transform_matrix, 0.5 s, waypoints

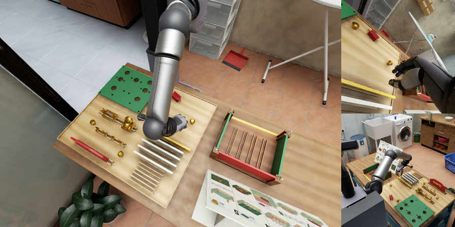R 259 -539 124, 0 1 -100, 33 94 1, 15, tips 12 25 105, 20 53 106, 5 53 106, -9 34 56. Base. Camera 384 -785 748, -25 41 -88, 88 48 -3
matrix: -0.944 0.331 0.003 0.259 0.331 0.944 0.011 -0.539 0.001 0.011 -1.000 0.124; gripper: 0.015; thumb: 0.012 0.025 0.105; index: 0.020 0.053 0.106; middle: 0.005 0.053 0.106; ring: -0.009 0.034 0.056
base: 0.000 0.000 0.000

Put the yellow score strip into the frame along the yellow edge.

matrix: -1.000 0.020 0.001 0.231 0.020 1.000 0.007 -0.565 -0.001 0.007 -1.000 0.086; gripper: 0.016; ring: -0.009 0.033 0.055
